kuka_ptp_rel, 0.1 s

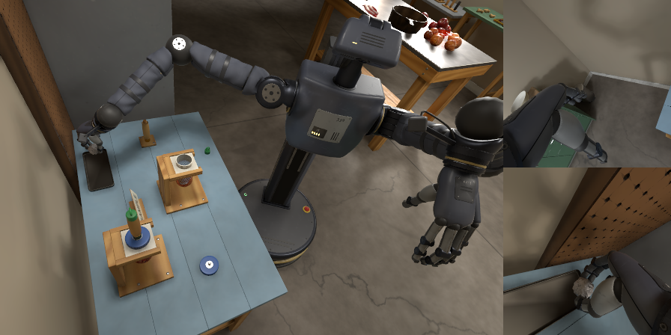R joints 29 103 -64 76 68 -58 97, 272 -807 72, 0 0 -100, -23 -97 0, 34, tips 15 21 125, 24 70 125, 6 70 125, -10 40 61, -21 40 55. L joints 118 19 -72 70 -103 101 -132, 594 85 492, 0 0 -100, -100 0 0, 96, tips 15 12 123, 21 -106 124, 4 -106 125, -13 -107 122, -28 -104 102. Torso joints 617. Base. Camera 904 -267 915, -65 4 -76, -16 97 19

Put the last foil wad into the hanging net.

R: PTP_REL {A1 0.62, A2 2.74, A3 1.51, A4 4.61, A5 0.16, A6 -2.24, A7 0.67}
R: GRIP(18.6)
L: PTP_REL {A1 0.00, A2 -0.08, A3 -0.02, A4 -0.09, A5 -0.02, A6 -0.01, A7 -0.02}
